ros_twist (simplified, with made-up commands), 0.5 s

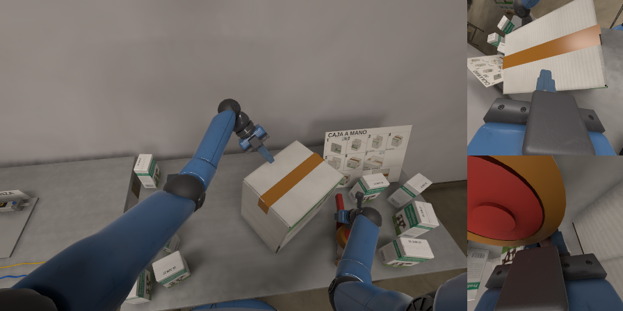R 488 -470 59, 40 -5 -92, 14 99 0, 26. L 580 -129 361, -37 -64 -67, -38 76 -52, 0. Base. Head 0 52. Camera 107 -1 975, 62 0 -78, 0 -100 0

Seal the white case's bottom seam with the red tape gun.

right_twist: {linear: {x: 0.000, y: 0.000, z: -0.078}, angular: {x: 0.02, y: 0.04, z: -0.02}}
right_gripper: {position: 0.055}
left_twist: {linear: {x: 0.000, y: 0.000, z: 0.000}, angular: {x: 0.00, y: 0.00, z: 0.00}}
left_gripper: {position: 0.000}
cmd_vel: {linear: {x: 0.000, y: 0.000}, angular: {z: 0.000}}
head: {pan: 0.00, tilt: 0.00}
